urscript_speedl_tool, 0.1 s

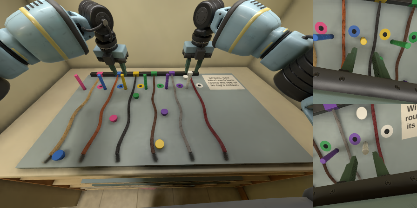R 169 257 462, 0 100 9, 100 -1 1, 36. L -169 254 438, 2 97 23, 99 0 -11, 36. Base. Head -3 47. Camera 1192, 0 73 68, 100 0 0

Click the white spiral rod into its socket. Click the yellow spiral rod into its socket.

speedl(in_tool([0.017, 0.004, 0.011, 0.00, 0.00, 0.00]), a=5) # right
rq_move(171) # right
speedl(in_tool([0.044, -0.033, 0.035, -0.01, 0.03, 0.05]), a=5) # left
rq_move(171) # left
set_base([0.000, 0.000, 0.00])
set_head([0.00, 0.00])
